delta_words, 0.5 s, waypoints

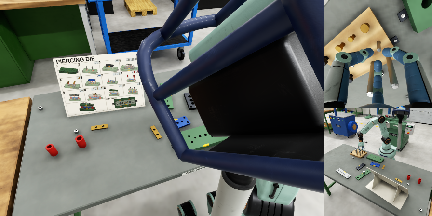R 420 663 604, 0 100 1, -71 0 71, 22, tips 0 -19 146, 17 9 146, -17 9 146. Base. Camera 759, 2 73 69, 100 -3 0

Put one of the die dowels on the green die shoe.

R left 2 down 36 tipaway 0 close 8t500504501i497499500m503499500
